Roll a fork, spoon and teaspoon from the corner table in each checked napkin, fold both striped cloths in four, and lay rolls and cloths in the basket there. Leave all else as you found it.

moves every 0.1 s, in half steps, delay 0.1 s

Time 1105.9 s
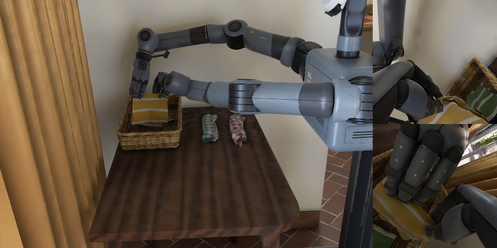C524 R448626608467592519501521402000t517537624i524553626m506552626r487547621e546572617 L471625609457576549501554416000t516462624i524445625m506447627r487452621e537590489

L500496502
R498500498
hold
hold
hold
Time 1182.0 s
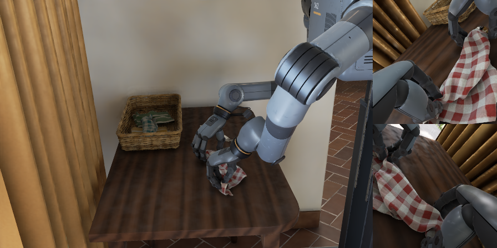C524 R516662542500600501414500448050t517514623i527580625m506580625r484580621e616612589 L521661499500600507593503464000t517462623i524448624m506448624r487452621e553555419

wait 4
R500502500
hold
hold
R500502500
hold
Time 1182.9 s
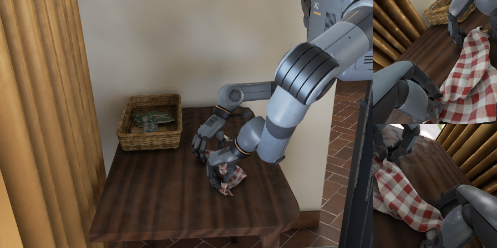C524 R516662542500600501414500448052t517512623i527581625m506581625r484581621e616612589 L521661499500600507593503464000t517462623i524448624m506448624r487452621e553555419

hold
hold
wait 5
R500492500
R500482500
R500476500
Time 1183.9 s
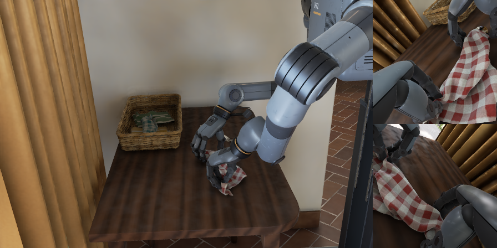C524 R516660542500600500414500448052t517512623i527581625m506581625r484581621e616612589 L521661499500600507593503464000t517462623i524448624m506448624r487452621e553555419

R500474500
R500472500
R500470502
R500466504e495500509
R501462508
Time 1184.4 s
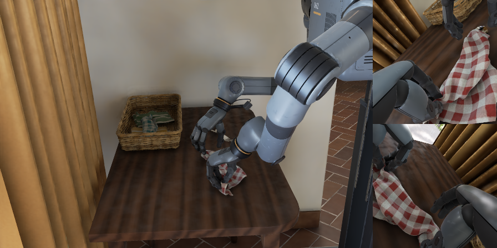C524 R516653542500600500414500448052t517512623i527581625m506581625r484581621e616612589 L521661499500600507593503464000t517462623i524448624m506448624r487452621e553555419

R500460514
R500460514
R501474508
hold
hold
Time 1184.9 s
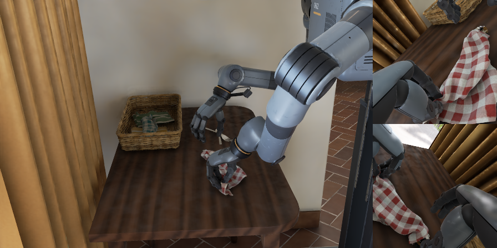C524 R516645545500600500414500448052t517512623i527581625m506581625r484582621e615612591 L521661499500600507593503464000t517462623i524448624m506448624r487452621e553555419

hold
Lt501496499i500503499m500500499r500498500
L500502500t500504500i500495500m500492500r499492501
Lt500512501i501486501m500488500r498482501
Lt500515501i502483501m500484501r498478501
Li501487500m500488501r499486500
Lr499494499
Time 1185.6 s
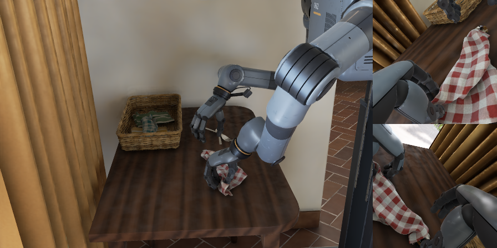C524 R516645545500600501414500448052t517512623i527581625m506581625r484582621e615612591 L521661499500600507593503464020t517472624i525436625m506436624r486435622e553555419

Lm500498500
hold
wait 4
L500502500
hold
hold
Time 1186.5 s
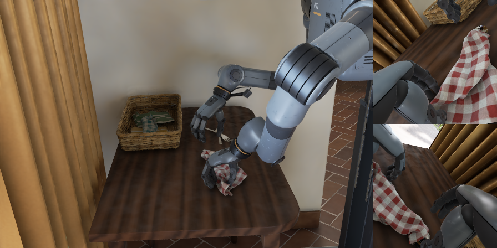C524 R516645545500600501414500448052t517512623i527581625m506581625r484582621e615612591 L521661499500600507593503464031t517477624i526429625m506430625r485429621e553555419

hold
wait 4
L500488500t500505500i500495500m500494500r500495500
L500474500t500508500i501492500m500492500r499492500
L502472498
L502478496e500482496
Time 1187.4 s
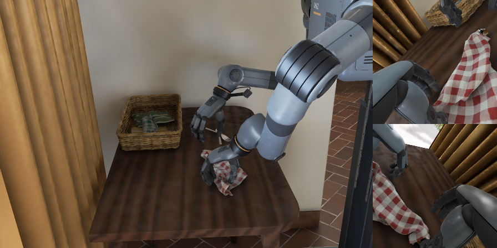C524 R516645545500600501414500448052t517512623i527581625m506581625r484582621e615612591 L521658499500600507593503464043t517483624i526423625m506423625r485423621e553554418

L499486494e498484498
L501492492498500500500
L503496488
L504498481498500500500
L507498473498500500500
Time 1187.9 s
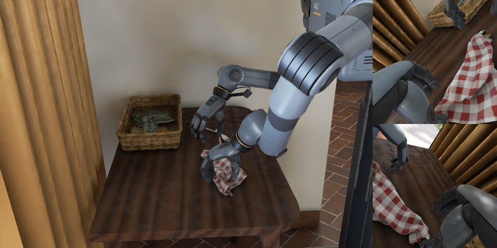C524 R516645545500600501414500448052t517512623i527581625m506581625r484582621e615612591 L521655496500600506593502464047t517485624i526421625m506422625r485421621e554550416

L508498469498500500500
L508500465498500498500
L508500463498500498500
L505500477498500500500
Le498492500
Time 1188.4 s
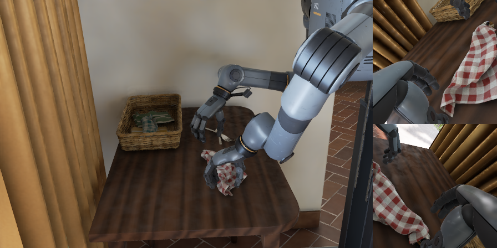C524 R516645545500600501414500448052t517512623i527581625m506581625r484582621e615612591 L523655487500600504593501464047t517485624i526421625m506422625r485421621e558547411

L500498500
hold
L500502500t500501500i500499500m500498500r500498500
L501510506
L501520512t500501500i500499500m500499500r500499500
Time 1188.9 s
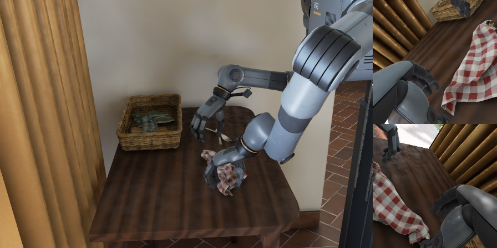C524 R516645545500600501414500448052t517512623i527581625m506581625r484582621e615611591 L523655487500600503593502464048t517485624i526421625m506421625r484420621e558546411

L499522512
L499520508
L500518502
L500516500
L500516500
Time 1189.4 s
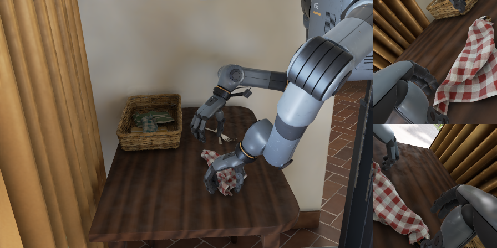C524 R516645545500600501414500448052t517512623i527581625m506581625r484582621e615611591 L523661489500600503593501464049t517486624i527420625m506420625r484420621e557552413

L500514500
L500508500
hold
hold
Lt500497500i500503500m500503500r500503500
Lt500495500i500505500m500505500r500505500
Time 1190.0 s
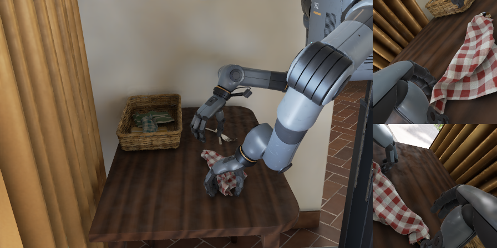C524 R516645545500600501414500448052t517512623i527581625m506581625r484582621e615611591 L523663490500600504593502464049t517486624i527421625m506420625r484420621e557554414

Lt500495500m500505500
Lt500495500i500505500m500505500r500505500
Lt500496500i500505500m500505500r500505500
Lt500496500i500505500m500505500r500505500
Lt500496500i500505500m500505500r500505500
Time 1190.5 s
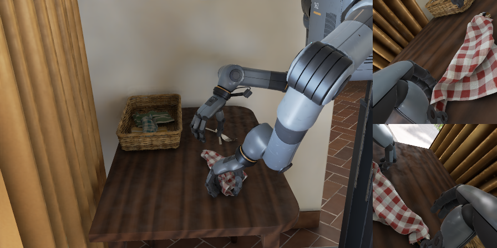C524 R516645545500600501414500448052t517512623i527581625m506581625r484582621e615611591 L523663490500600503593501464035t517480624i526428625m506428625r485428621e557554414

Lt500495500i500505500m500505500r500505500
Lt500495500i500505500m500505500r500505500
Lt500495500i500505500m500505500r500505500
Lt500495500i500505500m500505500r500505500
Lt500494500i500505500m500505500r500505500
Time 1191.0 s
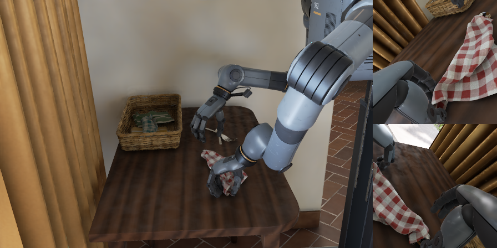C524 R516645545500600501414500448052t517512623i527581625m506581625r484582621e615611591 L523663489500600503593501464021t517474624i525436625m506436625r486436621e557554414

Lt500494500i500505500m500505500r500505500
Lt500494500i500505500m500505500r500505500
Lt500493500i500505500m500505500r500505500
Lt500493500i499505500m500505500r500505500
Lt500493499i499506500m500505500r500505500
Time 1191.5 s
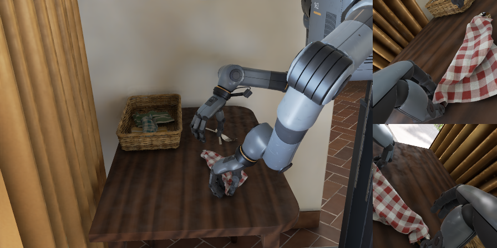C524 R516645545500600501414500448052t517512623i527581625m506581625r484582621e615611591 L523663490500600503593501464006t516466624i524444625m506444625r487444621e557554414

Lt500492499i499506500m500505500r500505500
Lt500493500i499507499m500506500r500505500
Lr500505500
Lt501491497i499507498m500504498
Lt503477492i499513495m500508496
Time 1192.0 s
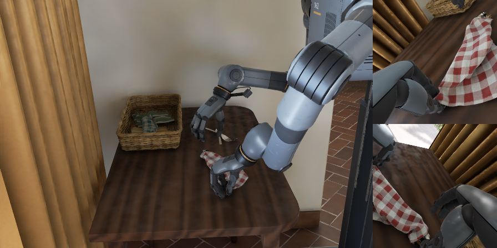C524 R516645545500600501414500448052t517512623i527581625m506581625r484582621e615611591 L523662490499600503593502464000t516462625i524449625m506449626r487451621e557554414

Lt505467485i498519491m500511494
Lt505464482i498520490m500513493
Lt506464483m500513494
hold
L500500500
hold
L500498500
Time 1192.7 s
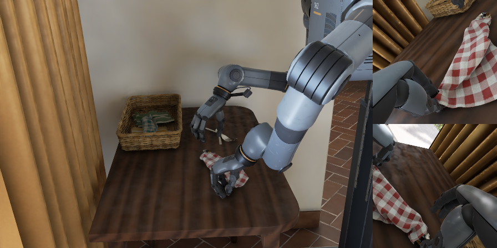C524 R516645545500600501414500448052t517512623i527581625m506581625r484582621e615611591 L523662490500600503593502464000t514460624i524452624m506450626r487452621e557554414

Lm500512493
L500496500
L500496500
L500496500
L500496500
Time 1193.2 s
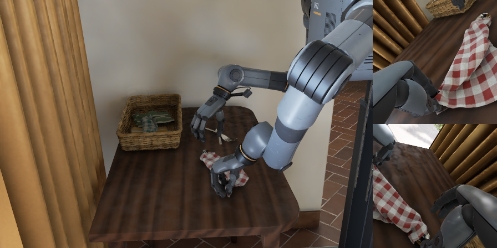C524 R516645545500600501414500448052t517512623i527581625m506581625r484582621e615611591 L523662490500600503593501464000t514460624i524452624m506450626r487452621e557553414

L500498500
hold
hold
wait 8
L500490500
L500482498e498480496
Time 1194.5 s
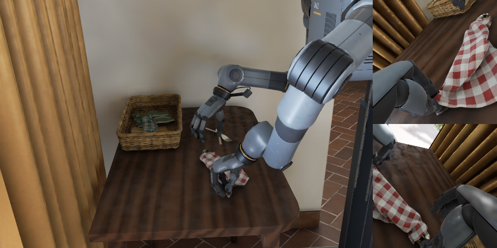C524 R516645545500600501414500448052t517512623i527581625m506581625r484582621e615611591 L523661489500600503593502464000t513461624i523453624m506449626r487452621e557553413

L500480498502502500500
L502480498
L500478498500502500500
L500480498500502500500
L502480498502502500500
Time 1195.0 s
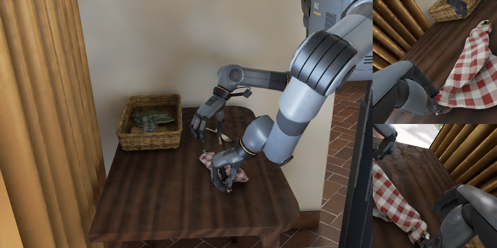C524 R516645545500600501414500448052t517512623i527581625m506581625r484582621e615612591 L523656489500600504593502462000t513461625i523453623m506449626r487452621e558548412

L500480498502502500500
L500488500
hold
L500500500
hold
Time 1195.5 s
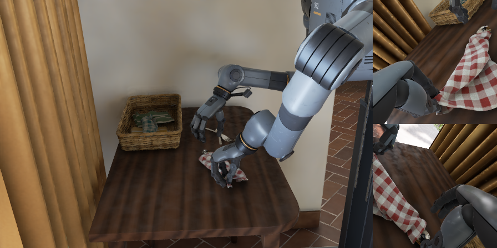C524 R516645545500600501414500448052t517512623i527581625m506581625r484582621e615612591 L523652489500600505592502461000t513461624i523454623m506449626r487452621e559546410

hold
L504496485500504500500
L507490471500508500500
L510488465500508500500
L510488465500506500500e528480479
L510488467500506500500e526478481
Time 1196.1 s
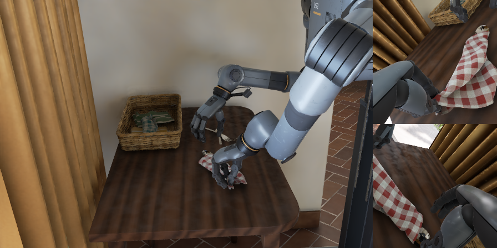C524 R516645545500600500414500448052t517512623i527581625m506581625r484582621e615612591 L524650484500600505590502457000t513461624i523453623m506449626r487452621e563543407

L510488469500508500500e530480480
L508488467500508500500e534482480
R500500500 L508488465500506500500e536484480
L510488467502506500500e538484480
L510488469502506500500e534484484
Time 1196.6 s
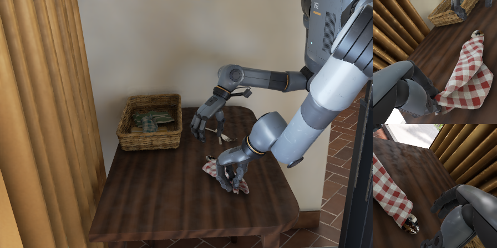C524 R516645545500600500414500448052t517512623i527581625m506581625r484582621e615611591 L527647474500600505587502451000t513461624i523453623m506448626r487452621e572537401

L510488467502506500500
L510486467502506500500
L508486469502506500500
L510486469500508500500
L510486467500508500500
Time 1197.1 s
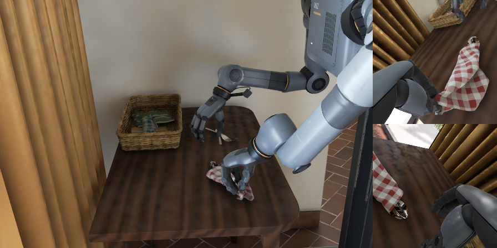C524 R516645545500600500414500448052t517512623i527581625m506581625r484582621e615612591 L529643465500600506584504446000t513461624i523453623m506448626r487452621e583534396

L509486471502506500500
L506492481
L503498494
hold
hold
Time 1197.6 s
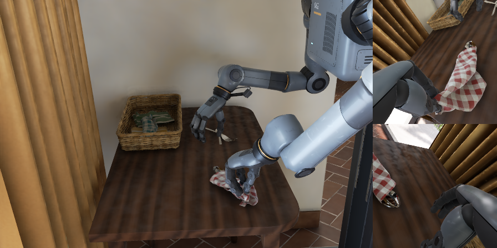C524 R516645545500600501414500448052t517512623i527581625m506581625r484582621e615612591 L531641459500600507582504443000t513460624i523454623m506448626r487452621e592532394

hold
hold
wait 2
R497496494498498502500
R496490484495494507500
R493484475491492511500e499498510
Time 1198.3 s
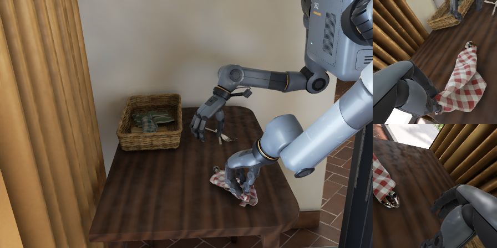C524 R515644544499600499415499447052t517512623i527581625m506581625r484582621e615612591 L531641459500600507582504443000t513460624i523454623m506448626r487452621e592533394

R492476465488490517500e500498514
R491468455484486522500e501498512
R494458446481484524500e501496512
R493448440477484527500e502496514
R495442438471486531500e502496516
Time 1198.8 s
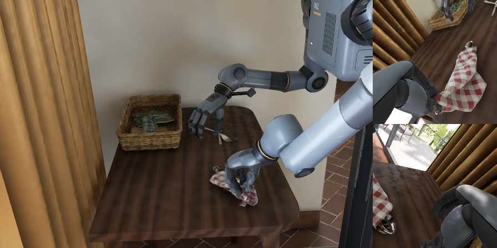C524 R513635531481597484425475439052t517512623i527581625m506581625r484582621e615611595 L531641459500600507582504443000t513460624i523454623m506448626r487452621e592533394

R499434438467488532500e502494520
R504426443465492532500e503494522
R504418451463496532500e503492522
R504418461461502531500e501492524
R501420474459508527500e501490526
